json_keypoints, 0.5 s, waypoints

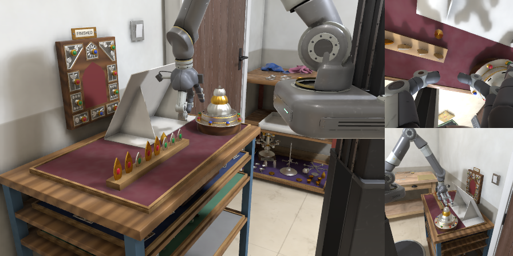R 421 -285 126, -4 -10 -99, -23 -97 11, 36, tips 0 -31 158, 30 125 157, 0 28 160, -30 124 157. Base. Camera 380 871 486, 2 -94 -34, -100 -2 0
{"arm": {"points": [425.5, -272.7, 245.3, 427.0, -258.2, 122.9, 414.5, -312.2, 129.1], "thumb": [0.0, -30.6, 157.8], "index": [30.3, 124.6, 157.0], "middle": [0.0, 28.5, 160.3], "ring": [-30.3, 124.3, 157.0]}, "base": [0.0, 0.0, 0.000]}

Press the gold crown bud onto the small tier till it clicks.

{"arm": {"points": [510.5, -265.1, 197.6, 512.7, -254.0, 74.9, 501.1, -308.0, 82.5], "thumb": [0.0, -30.8, 158.7], "index": [30.3, 123.9, 157.7], "middle": [0.0, 28.7, 160.4], "ring": [-30.3, 124.1, 157.6]}}
